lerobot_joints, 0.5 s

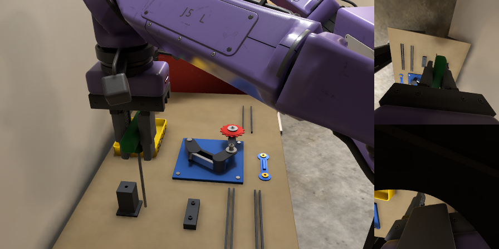R joints 130 36 20 81 -25 -71 12, 570 -361 37, 0 1 -100, 34 -94 -1, 64. L joints 119 38 78 82 -25 -124 -13, 543 192 232, 0 0 -100, 98 -18 0, 21. Torso joints 692. Base. Camera 480 593 506, -2 -86 -51, -100 4 -3
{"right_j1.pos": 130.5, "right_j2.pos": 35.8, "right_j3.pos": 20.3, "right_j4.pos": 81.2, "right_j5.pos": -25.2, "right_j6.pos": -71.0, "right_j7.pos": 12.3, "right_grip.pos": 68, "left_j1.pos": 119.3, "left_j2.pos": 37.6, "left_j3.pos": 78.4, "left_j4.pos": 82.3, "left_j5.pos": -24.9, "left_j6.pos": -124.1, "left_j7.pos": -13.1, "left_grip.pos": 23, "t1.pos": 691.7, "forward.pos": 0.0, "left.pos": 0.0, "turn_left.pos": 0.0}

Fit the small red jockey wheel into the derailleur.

{"right_j1.pos": 128.1, "right_j2.pos": 35.5, "right_j3.pos": 20.0, "right_j4.pos": 81.3, "right_j5.pos": -26.7, "right_j6.pos": -67.8, "right_j7.pos": 11.5, "right_grip.pos": 68, "left_j1.pos": 119.3, "left_j2.pos": 37.6, "left_j3.pos": 78.4, "left_j4.pos": 82.3, "left_j5.pos": -24.9, "left_j6.pos": -124.1, "left_j7.pos": -13.1, "left_grip.pos": 0, "t1.pos": 691.7, "forward.pos": -0.2, "left.pos": 0.0, "turn_left.pos": 0.0}
